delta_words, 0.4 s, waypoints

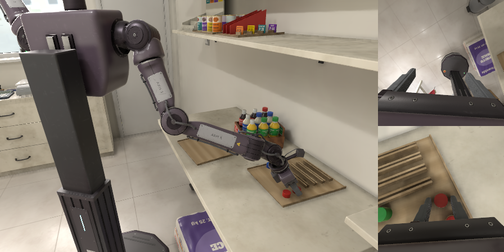R 393 624 729, 57 82 0, 0 0 -100, 42. L -568 140 1333, 0 100 0, 96 0 -27, 110. Base. Camera 647, -2 42 91, 100 4 0

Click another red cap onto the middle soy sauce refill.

R right 1 tipaway 0 close 42 L right 0 tipaway 0 B500500500
